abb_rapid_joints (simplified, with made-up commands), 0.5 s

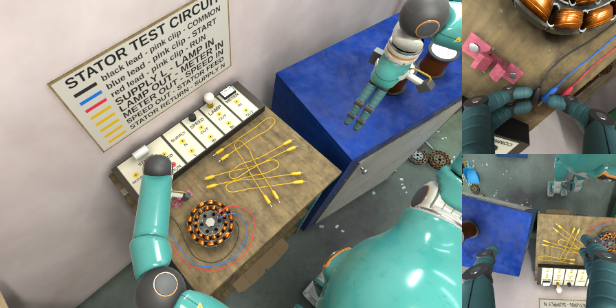R joints 34 140 28 99 -34 107 127, 332 -289 347, 0 0 -100, 0 100 0, 126, tips 0 -75 146, 12 74 147, -12 74 147. L joints 125 46 -104 67 -77 84 169, 625 191 13, 0 23 -97, -58 79 19, 20, tips 0 20 130, 12 -17 131, -12 -17 131. Torso joints 386. Base. Camera 253 241 942, 34 -32 -88, -73 -68 -3
T_ROB_R: MoveAbsJ [34.0,140.1,27.8,98.7,-33.8,106.9,127.2], v10, fine, tool0;
T_ROB_R: g_MoveTo 126.1;
T_ROB_R: Set_thumb [0.0,-74.9,145.6];
T_ROB_R: Set_index [11.5,73.6,146.7];
T_ROB_R: Set_middle [-11.5,73.6,146.7];
T_ROB_L: MoveAbsJ [125.2,46.3,-104.1,67.4,-76.7,83.9,169.2], v10, fine, tool0;
T_ROB_L: g_MoveTo 20.3;
T_ROB_L: Set_thumb [0.0,20.4,129.9];
T_ROB_L: Set_index [11.5,-17.1,130.6];
T_ROB_L: Set_middle [-11.5,-16.9,130.6];
Set_torso [385.8];
Set_base [0.0,0.0,0.0];

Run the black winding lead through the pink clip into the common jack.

T_ROB_L: MoveAbsJ [124.6,45.5,-104.5,67.3,-77.4,83.4,169.5], v20, fine, tool0;
T_ROB_L: g_MoveTo 18.3;
T_ROB_L: Set_thumb [0.0,18.4,129.9];
T_ROB_L: Set_index [11.5,-17.5,130.5];
T_ROB_L: Set_middle [-11.5,-16.7,130.3];
Set_base [-0.1,0.0,0.0];
